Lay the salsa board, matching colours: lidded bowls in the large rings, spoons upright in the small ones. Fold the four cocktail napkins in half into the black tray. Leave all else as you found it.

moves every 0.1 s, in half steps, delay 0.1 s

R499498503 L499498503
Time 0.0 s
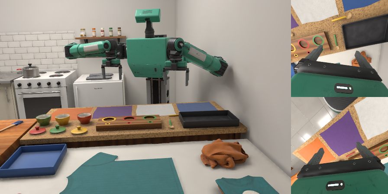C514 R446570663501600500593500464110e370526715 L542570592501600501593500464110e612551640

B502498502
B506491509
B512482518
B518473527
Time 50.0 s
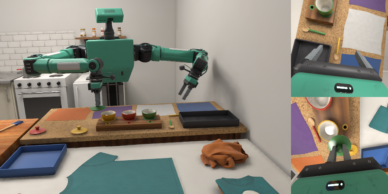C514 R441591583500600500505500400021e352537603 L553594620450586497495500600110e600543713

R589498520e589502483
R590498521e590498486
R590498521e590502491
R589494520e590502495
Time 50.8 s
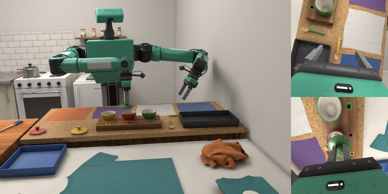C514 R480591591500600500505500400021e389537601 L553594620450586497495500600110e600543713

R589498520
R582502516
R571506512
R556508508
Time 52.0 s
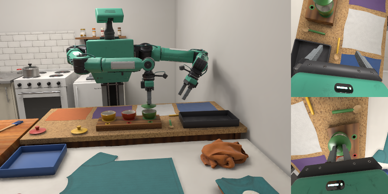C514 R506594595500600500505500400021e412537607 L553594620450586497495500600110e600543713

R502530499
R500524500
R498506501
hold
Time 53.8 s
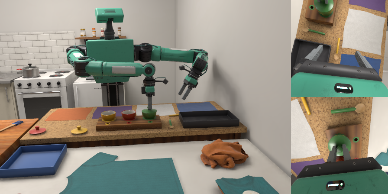C514 R506601594500600500505500400021e413541607 L553594620450586497495500600110e600543713

hold
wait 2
R498498501500500500529
hold
hold
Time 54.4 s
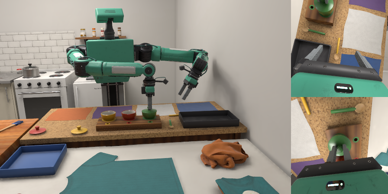C514 R506601594500600500505500400044e413541607 L553594620450586497495500600110e600543713

hold
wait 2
R497496503
R497480503
R496458502
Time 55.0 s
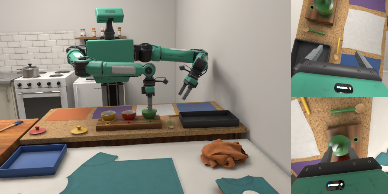C514 R506600594500600500505500400050e413541607 L553594620450586497495500600110e600543713

R475446498
R445448494
R416466487
R400488485
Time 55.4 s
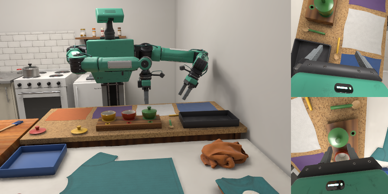C514 R497591593500600499505499400050e403536604 L553594620450586497495500600110e600543713

R392502484
R393506486
R393506486
R393506486
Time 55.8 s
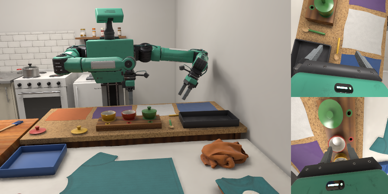C514 R475592589501600499505499400050e381536600 L553594620450586497495500600110e600543713

R392504484
R392504484
R392504484
R392504484
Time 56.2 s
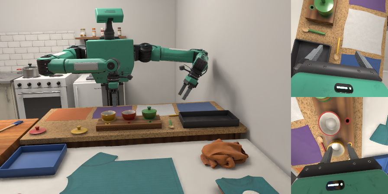C514 R453593585501600499505499400050e360537602 L553594620450586497495500600110e600543713

R392504484
R395504485
R392504484
R392504484
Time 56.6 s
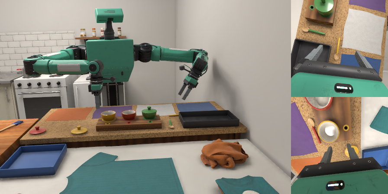C514 R431594582501600499505499400050e340538607 L553594620450586497495500600110e600543713

R392506484
R394506483
R394504483
R392502484
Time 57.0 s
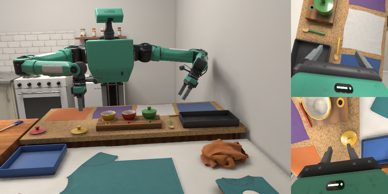C514 R409595578500600499505499400050e323538616 L553594620450586497495500600110e600543713

R393504486
R393504486
R394504483e446492546
R392504484
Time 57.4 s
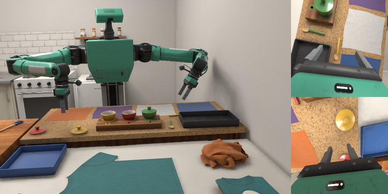C514 R387596574500600499505499400050e309537627 L553594620450586497495500600110e600543713

R395510485501500502500
R398518486
R404528486
R416534489
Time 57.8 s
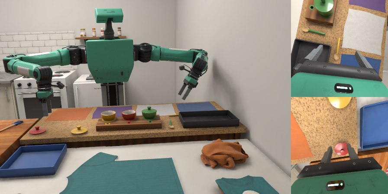C514 R366600571500600500505500400050e299538637 L553594620450586497495500600110e600543713

R433532492
R450526496
R473514499
R489504500
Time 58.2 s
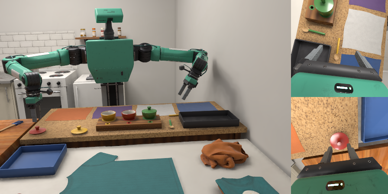C514 R355606569500600500505500400050e296539642 L553594620450586497495500600110e600543713

hold
R501498502
hold
hold
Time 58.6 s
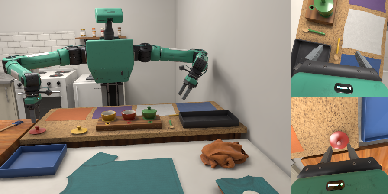C514 R355606569500600500505500400050e296539642 L553594620450586497495500600110e600543713

R502516504
R504532505
R503540503502500499500
R501538502
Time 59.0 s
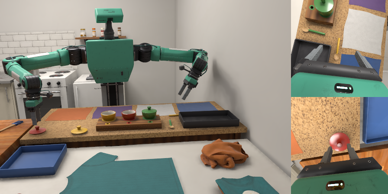C514 R356611569500600500505500400050e297541641 L553594620450586497495500600110e600543713

R499534503
R499526503
R499512503
hold
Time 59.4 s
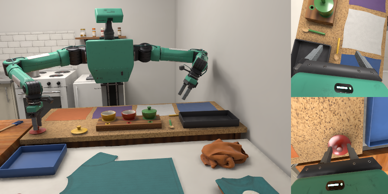C514 R356617570500600500505500400050e297543640 L553594620450586497495500600110e600543713

hold
hold
R499498503500500500495
hold
R500498500500498500495
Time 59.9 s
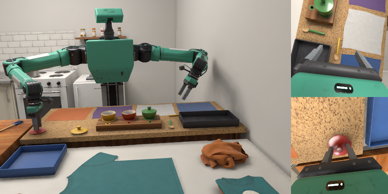C514 R356617570500600500505500400045e297543641 L553594620450586497495500600110e600543713

Re504494494
R501498502500500500495
R499498503
R499500503500500500495
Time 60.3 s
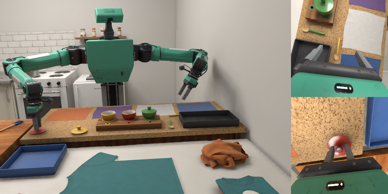C514 R356617570500600501506501400030e297542640 L553594620450586497495500600110e600543713

hold
R499498503499500498495
hold
R499498503498500501495
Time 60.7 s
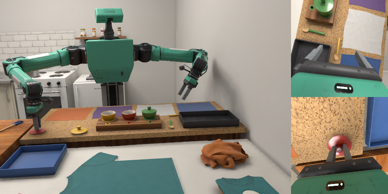C514 R355617570501600500506500400025e297542641 L553594620450586497495500600110e600543713

hold
R500500500500500500495
hold
R500498500500500500495
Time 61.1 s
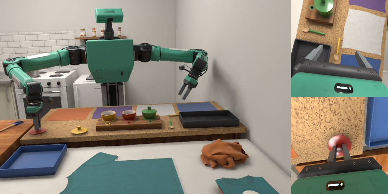C514 R356617570500600500506500400021e297542640 L553594620450586497495500600110e600543713

R499498503
hold
hold
hold
R501478502
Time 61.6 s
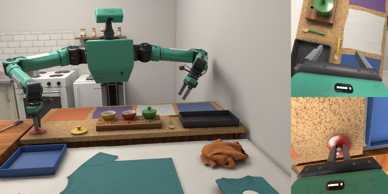C514 R356617570500600500506500400021e297542640 L553594620450586497495500600110e600543713

R503454501
R503428501
R506414504
R519410505
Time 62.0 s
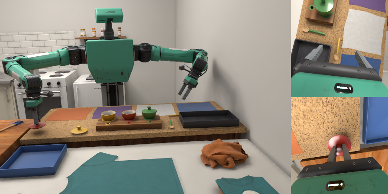C514 R356604570500600500506500400021e296539641 L553594620450586497495500600110e600543713

R536418508
R560440513
R577464516e530488463
R587484519e534494459
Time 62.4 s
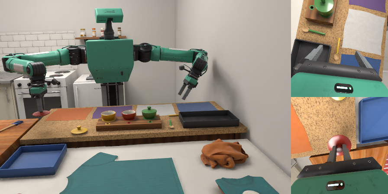C514 R368592572500600500506500400021e300535636 L553594620450586497495500600110e600543713

R589494520e543498453
R590498521e543504455
R592498521e551504451
R592498521499502498500e552500453
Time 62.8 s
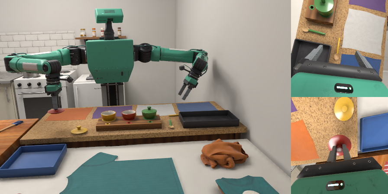C514 R387591576500600500506500400021e309535627 L553594620450586497495500600110e600543713

R589500520
R589496520
R589498520
R592498521
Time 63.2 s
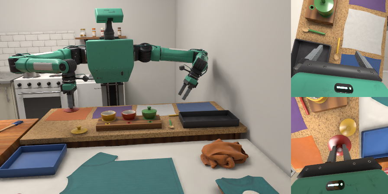C514 R406591579500600500505500400021e320536618 L553594620450586497495500600110e600543713

R590498521
R589498520
R589498520
R589498520
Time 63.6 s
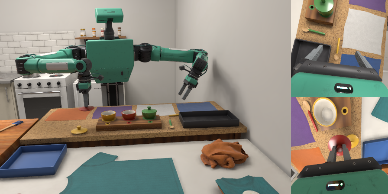C514 R425591583500600500505500400021e335537609 L553594620450586497495500600110e600543713

R589498520e580498469
R589498520e584494472
R588496520
R588498520
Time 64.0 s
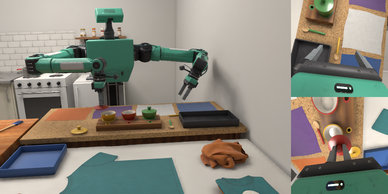C514 R445591587500600501505501400021e352536603 L553594620450586497495500600110e600543713

R589496520
R588498520
R587498519497500499500
R582502516
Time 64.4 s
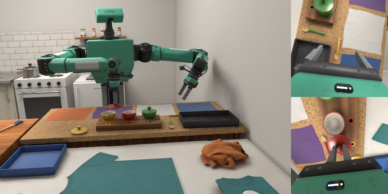C514 R464591591500600500505500400021e370536600 L553594620450586497495500600110e600543713

R574506513
R554510509
R537508505
R519504503
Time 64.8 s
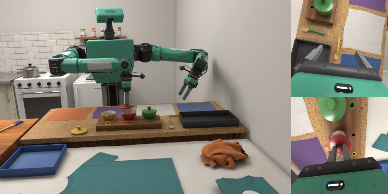C514 R476593593500600500505500400021e383537600 L553594620450586497495500600110e600543713

hold
hold
hold
hold
R497516503
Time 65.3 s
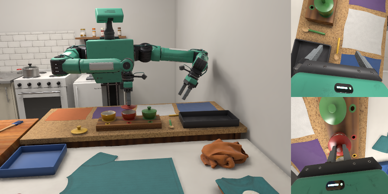C514 R477593593500600500505500400021e383538601 L553594620450586497495500600110e600543713

R497532503
R495526504
R496508502
hold
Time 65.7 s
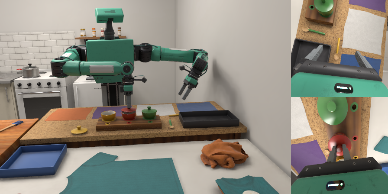C514 R477598593500600500505500400021e383540601 L553594620450586497495500600110e600543713

hold
hold
R499500503
R498504501
R496506502
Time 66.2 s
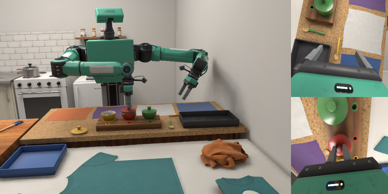C514 R477599593500600500505500400021e383540601 L553594620450586497495500600110e600543713

R496506502
R497506503
R499508503
R499508503
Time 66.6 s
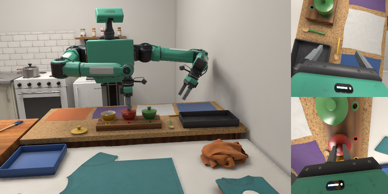C514 R477601593500600500505500400021e383541601 L553594620450586497495500600110e600543713

R498506501
R498498501
hold
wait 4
R496498502500500500529
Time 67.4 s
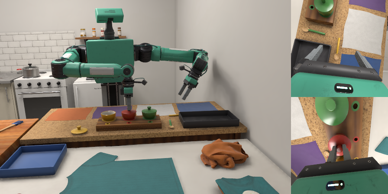C514 R477601593500600500505500400021e384542601 L553594620450586497495500600110e600543713

hold
hold
hold
hold
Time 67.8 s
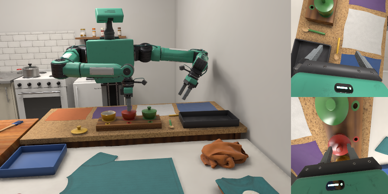C514 R477601593500600500505500400050e383542601 L553594620450586497495500600110e600543713

hold
R498494501
R499474503
R494454501
R472450491
R446458476
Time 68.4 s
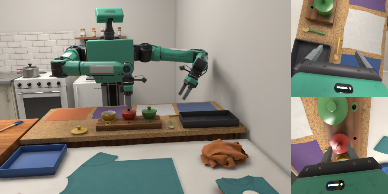C514 R477595593500600500505500400050e381538600 L553594620450586497495500600110e600543713

R421478465
R411498461
R407510458
R409512457
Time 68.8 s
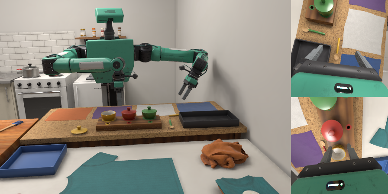C514 R461592585500600500505500400050e366537601 L553594620450586497495500600110e600543713

R408514460
R407512458
R407512458
R407514458
